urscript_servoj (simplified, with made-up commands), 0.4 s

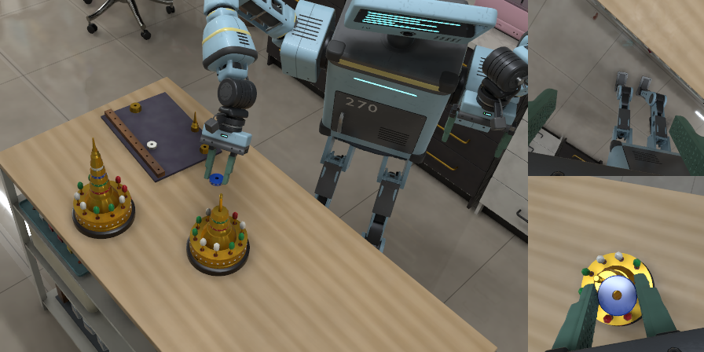R joints -8 140 21 113 -85 36 57, 551 -312 257, 55 1 -84, 1 -100 -1, 36. L joints 8 143 43 108 144 -89 45, 364 233 428, 0 0 -100, 0 -100 0, 110. Torso joints 453. Base. Camera 1525 57 1356, -67 -17 -72, -34 94 9
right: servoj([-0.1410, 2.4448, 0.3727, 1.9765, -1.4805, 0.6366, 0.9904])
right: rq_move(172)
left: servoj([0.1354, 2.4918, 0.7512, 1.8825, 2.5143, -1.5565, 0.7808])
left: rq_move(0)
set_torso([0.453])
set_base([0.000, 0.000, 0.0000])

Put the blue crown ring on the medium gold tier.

right: servoj([-0.2452, 2.4782, 0.4818, 1.9065, -1.5379, 0.7155, 1.1413])
right: rq_move(255)
set_base([0.000, 0.000, -0.0001])
